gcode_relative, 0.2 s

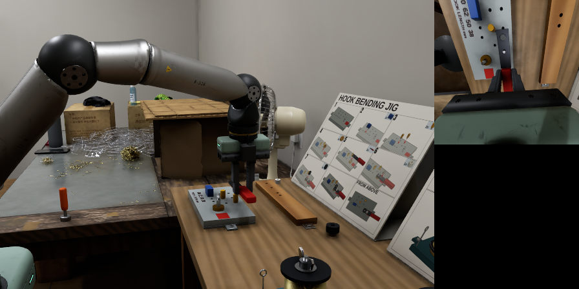R 630 53 77, 1 5 -100, 100 1 1, 21. Base. Camera 376 -798 374, 22 95 -21, 97 -23 -1

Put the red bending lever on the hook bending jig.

G91 G1 X-28.0 Y-27.4 Z5.1 A0.1 B0.2 C-0.5 S11.0
